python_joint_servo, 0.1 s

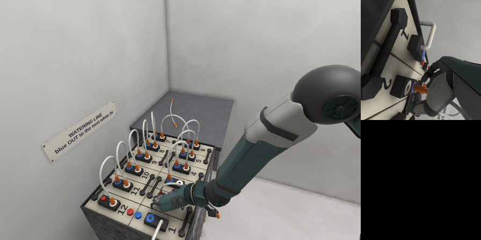R joints -39 61 101 -44 -65, 585 390 895, 80 -6 -60, 8 100 1, 16, tips 17 25 107, 17 69 108, 6 43 74. Torso joints 744. Base. Camera 229 551 1479, 70 -47 -54, -57 -82 -1
arm.servo_j([-0.676, 1.069, 1.757, -0.761, -1.139])
arm.gripper.move(0.016)
arm.move_thumb(0.017, 0.025, 0.107)
arm.move_index(0.017, 0.069, 0.108)
arm.move_middle(0.006, 0.043, 0.074)
torso.move(0.744)
base.move(0.000, 0.000, 0.000)

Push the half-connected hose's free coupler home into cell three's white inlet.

arm.servo_j([-0.679, 0.977, 1.920, -0.799, -0.991])
arm.move_middle(0.006, 0.043, 0.075)
